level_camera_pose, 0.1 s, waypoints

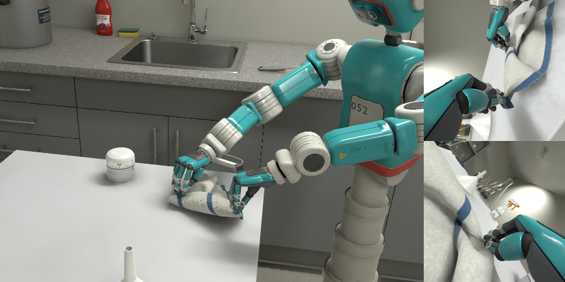R -40 501 804, -36 82 -44, -52 -57 -63, 0, tips 8 26 81, 14 30 82, 3 29 82, -8 28 80, -18 30 72. L 65 472 709, -32 92 -23, 93 25 -29, 0, tips 12 -27 83, 15 -34 83, 5 -31 84, -8 -28 80, -18 -30 72. Camera 1452, 2 43 90, 100 -4 0
R490625451464582456448443437000t500500500i500500500m500500500r500500500l500500500 L516618427468592477593525471000t500500500i500500500m500500500r500500500l500500500

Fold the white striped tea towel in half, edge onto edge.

R490625451464582455449443436000t503510496i499493497m500497499l500501500 Lt500481493i498512494m499506497r500499500
